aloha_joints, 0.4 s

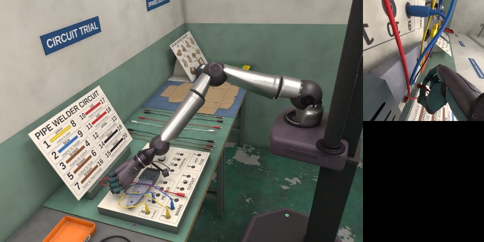R joints -18 77 43 68 -7 -13 -110, 624 525 851, 81 22 -55, -26 97 1, 0, tips 19 35 107, 19 55 108, 7 45 64, -10 43 57, -21 41 52. Torso joints 684. Base. Camera -59 1083 1591, 46 -73 -50, -86 -50 -7
[-0.313, 1.341, 0.745, 1.178, -0.114, -0.234, -1.920, 0.00, 0.019, 0.035, 0.107, 0.019, 0.055, 0.108, 0.007, 0.045, 0.064, -0.010, 0.043, 0.057, -0.021, 0.041, 0.052, 0.684, 0.000, 0.000, 0.000]

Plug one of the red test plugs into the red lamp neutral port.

[-0.310, 1.349, 0.748, 1.191, -0.116, -0.251, -1.926, 0.00, 0.019, 0.040, 0.104, 0.020, 0.050, 0.105, 0.007, 0.045, 0.064, -0.010, 0.043, 0.057, -0.021, 0.041, 0.052, 0.683, 0.000, 0.000, 0.000]
